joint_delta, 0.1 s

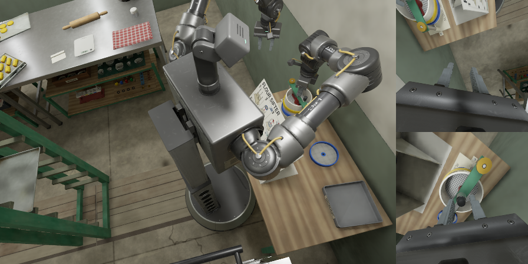R joints 106 -5 -115 86 -64 17 61, 526 11 227, 0 0 -100, 86 51 0, 36. L joints 132 31 -127 119 -62 24 -143, 478 244 347, 0 0 -100, -70 72 0, 40. Torso joints 879. Base. Camera -109 -432 1154, 10 48 -87, 87 -46 -15

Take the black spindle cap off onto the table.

R500499502503499499504500 B500500500
